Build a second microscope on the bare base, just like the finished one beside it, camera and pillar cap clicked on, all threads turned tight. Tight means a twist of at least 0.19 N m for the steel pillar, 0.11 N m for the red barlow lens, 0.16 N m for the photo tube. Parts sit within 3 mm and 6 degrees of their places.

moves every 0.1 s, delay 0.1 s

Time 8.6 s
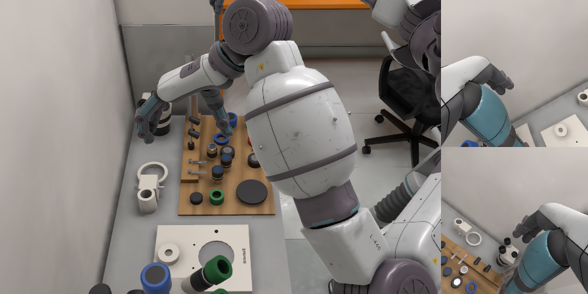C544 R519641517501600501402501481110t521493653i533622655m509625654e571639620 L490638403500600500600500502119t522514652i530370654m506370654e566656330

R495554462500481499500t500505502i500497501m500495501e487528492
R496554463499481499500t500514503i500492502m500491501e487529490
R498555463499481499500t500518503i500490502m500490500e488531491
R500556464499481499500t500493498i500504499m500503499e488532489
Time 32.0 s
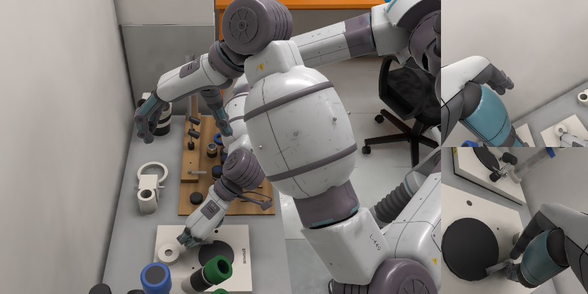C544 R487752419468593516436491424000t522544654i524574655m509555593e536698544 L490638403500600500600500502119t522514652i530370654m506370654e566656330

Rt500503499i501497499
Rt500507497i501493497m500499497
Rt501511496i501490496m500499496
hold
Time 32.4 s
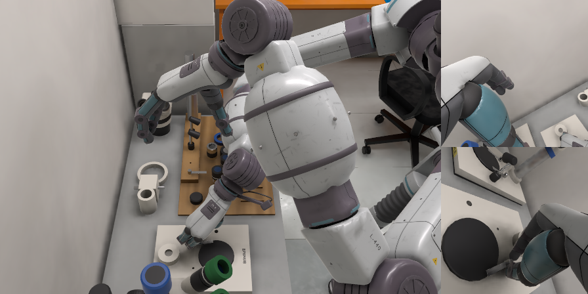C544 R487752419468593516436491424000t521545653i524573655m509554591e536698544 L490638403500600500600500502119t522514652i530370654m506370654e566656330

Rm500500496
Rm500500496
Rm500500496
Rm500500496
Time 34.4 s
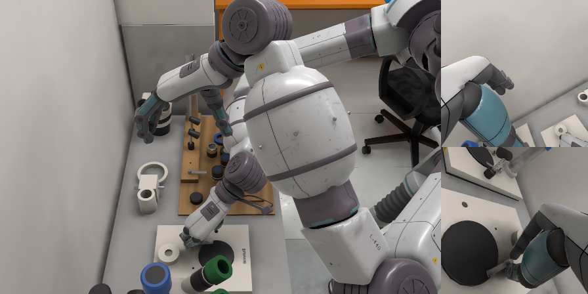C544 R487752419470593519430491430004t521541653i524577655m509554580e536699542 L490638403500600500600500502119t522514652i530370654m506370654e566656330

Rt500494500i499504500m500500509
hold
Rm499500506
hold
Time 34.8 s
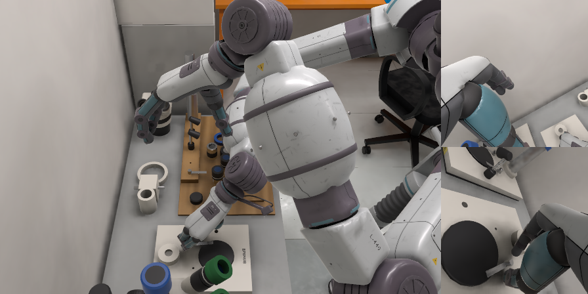C544 R487752419470593519430491430014t521534653i523583655m509554589e536699542 L490638403500600500600500502119t522514652i530370654m506370654e566656330

Rm500500503
Rm500500502
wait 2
Rt500504500i500496500
Rt500505500i501495500
Rt500505500i501494500
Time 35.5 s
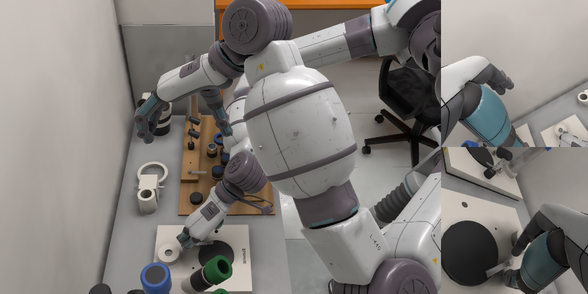C544 R487752419470593519430491430012t521535653i523581655m508554593e536699542 L490638403500600500600500502119t522514652i530370654m506370654e566656330

Rt500505500i501494500
Rt500505500i500495500
Rt500505500i500495500
Rt500505500i501495500
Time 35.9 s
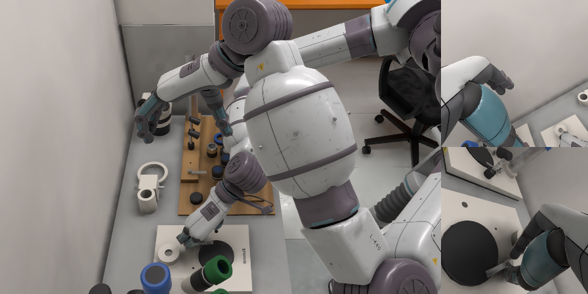C544 R487752419470593519430491430002t521542653i524574655m508554593e536699542 L490638403500600500600500502119t522514652i530370654m506370654e566656330

Rt500505500i501494500
Rt500502499i500497499
Rt501505498i501494498m500500498
Rt501509496i502491496m500499496
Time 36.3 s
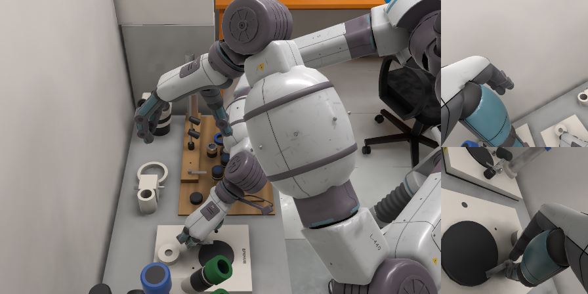C544 R487752419470593519430491430000t521543654i524572656m508554593e536699542 L490638403500600500600500502119t522514652i530370654m506370654e566656330

Rt501511496i502490496
Rt501511497i501490497m500500496
Rm500500496
Rm500500496
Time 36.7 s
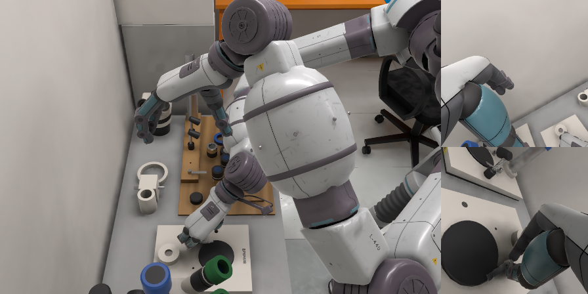C544 R487752419470593519430491430000t521544653i524571655m508554588e536699542 L490638403500600500600500502119t522514652i530370654m506370654e566656330

Rm500500496
hold
R500500500500501500500m500500496
R500500500500503500500e497495497
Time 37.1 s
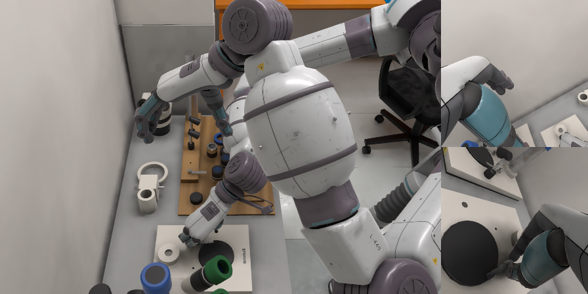C544 R487752419470593519430491430000t521544653i524571655m508554583e536699542 L490638403500600500600500502119t522514652i530370654m506370654e566656330

R500500500500505500500t502510497m500501497e495491495
R500500499500505500500e494489494
R500500500500504500500e496492495
Rm500501498
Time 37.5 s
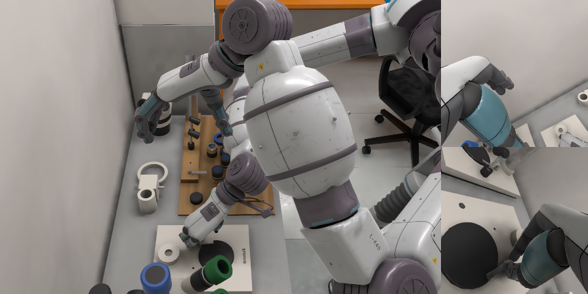C544 R487752419471593520425491434000t521544653i524571655m509555580e534696540 L490638403500600500600500502119t522514652i530370654m506370654e566656330

hold
R500500500
hold
Rt501505499i501495499
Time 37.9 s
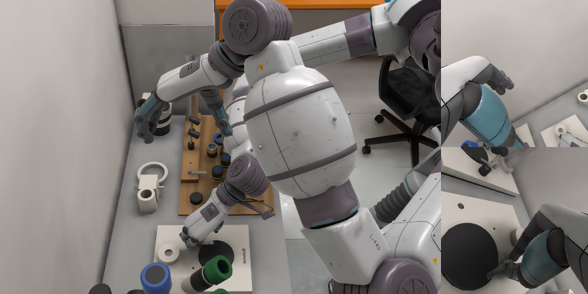C544 R487752419471593521425491435000t521544653i524571655m509556579e534696540 L490638403500600500600500502119t522514652i530370654m506370654e566656330

Rt500501500i500499500
Rt500499500i500501500
hold
Rt500499500i500501500
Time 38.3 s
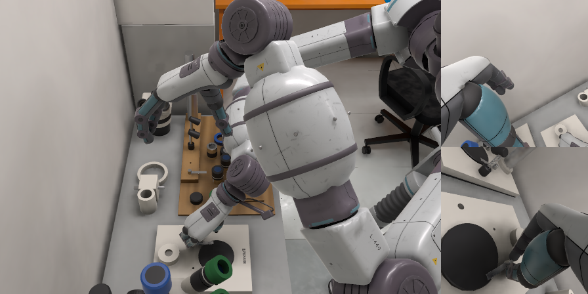C544 R487752419471593521425491435001t521543653i524572655m509556578e534696540 L490638403500600500600500502119t522514652i530370654m506370654e566656330

Ri500501500
Rt500495500i499505500m500500501
Rt501491499i499509499m500500502
Rt501491500m500499509
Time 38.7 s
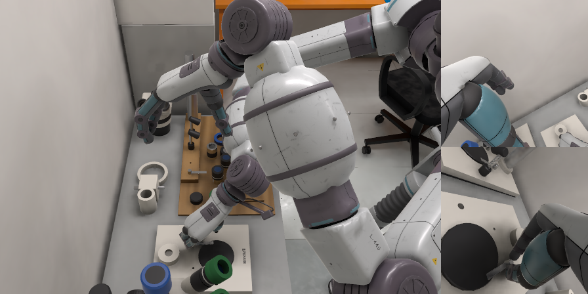C544 R487752419471593521425491435005t521540653i524575655m509556579e534696540 L490638403500600500600500502119t522514652i530370654m506370654e566656330

Rt500495500m500499506
Rm500499510
hold
Rm500500506
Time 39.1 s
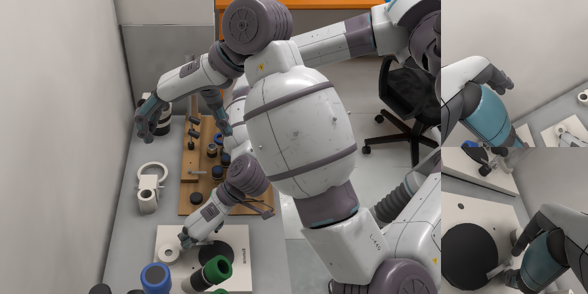C544 R487752419471593521425491435014t521534653i523582655m509554588e534696540 L490638403500600500600500502119t522514652i530370654m506370654e566656330

hold
hold
R503492499m500500501
R505485498
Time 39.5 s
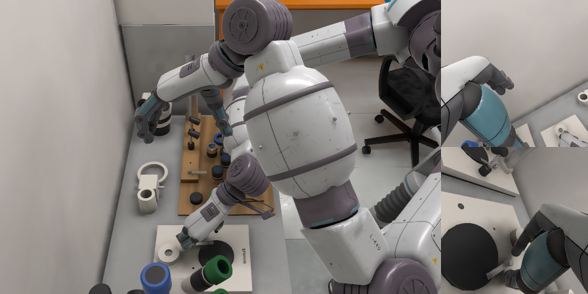C544 R487752419471593521425491435014t521534653i523582655m509554592e534695540 L490638403500600500600500502119t522514652i530370654m506370654e566656330

R506481503501498500500
R505485512501494500500
R502491527502490500500
R499496541502486500500
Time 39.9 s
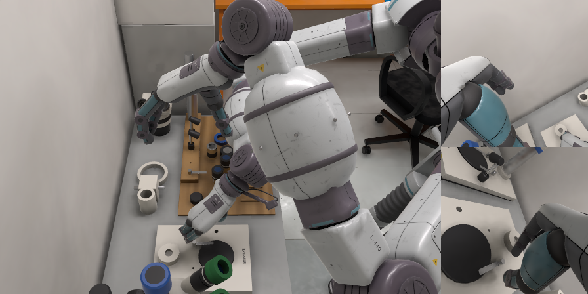C544 R489745423469593520430492429014t521534653i523582655m509554593e533690546 L490638403500600500600500502119t522514652i530370654m506370654e566656330

R498500553502484500500e512486563
R497501559502483500500e517485568
R496500561502483499500
R495499561503484499500
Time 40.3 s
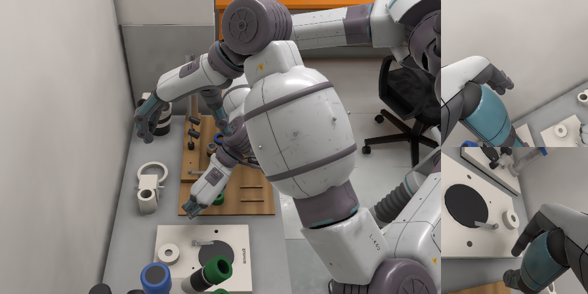C544 R488745446464592515449494414014t521534653i523582655m509554593e539683573 L490638403500600500600500502119t522514652i530370654m506370654e566656330

R494496560502484498500e519460557
R493494557502485497500e517451550
R493493544501489497500e514459535
R494495530501493497500e509471520
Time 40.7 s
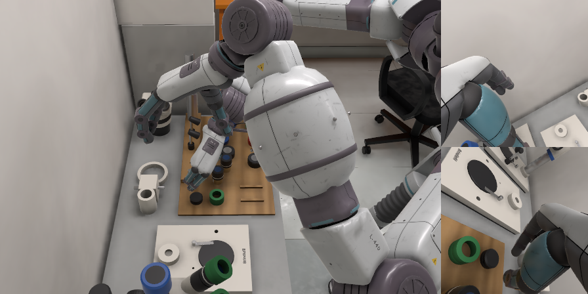C544 R485743468463592510467497406014t521534653i523582655m509554593e546668593 L490638403500600500600500502119t522514652i530370654m506370654e566656330

R495497520501495497500e502465510
R495497518501495497500e498450505
R494495519501495498500e496435498
R494496520501495498500e495428491
